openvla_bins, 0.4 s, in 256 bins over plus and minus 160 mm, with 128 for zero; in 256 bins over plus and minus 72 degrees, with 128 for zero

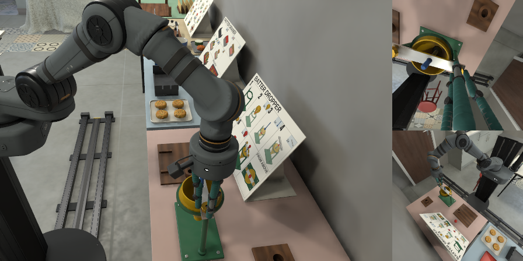R 27 182 722, -5 79 60, 95 23 -22, 28. Base. Camera 1541, 5 -80 -60

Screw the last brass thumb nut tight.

129 128 128 124 193 177 37 128 128 128
